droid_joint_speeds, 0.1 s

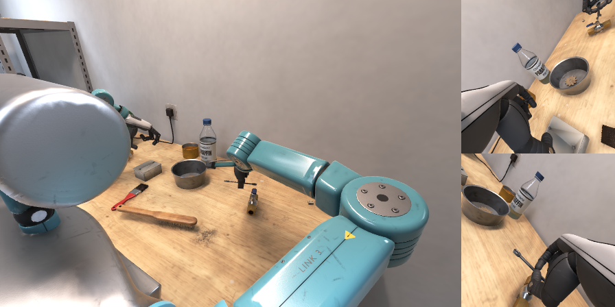R joints 120 30 -97 105 -112 62 -119, 578 -38 101, 10 5 -99, 91 40 11, 0, tips 18 37 106, 19 54 109, 7 45 63. L joints 111 75 -77 98 95 -73 0, 546 384 137, 0 0 -100, -91 42 0, 36, tips 15 -12 112, 15 -82 113, 6 -44 74. Torso joints 195. Camera 75 -318 501, 75 48 -45, 54 -84 0

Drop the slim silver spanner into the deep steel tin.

[-0.10, -0.71, 0.05, -0.62, -0.08, -0.06, 0.01, 1.00, 0.000, 0.000, 0.000, 0.000, 0.000, 0.000, 0.000, 0.000, 0.000, 0.00, -0.01, 0.00, -0.02, 0.00, 0.00, -0.01, 0.63, 0.000, 0.000, 0.000, 0.000, 0.000, 0.000, 0.000, 0.000, 0.000, -0.001]
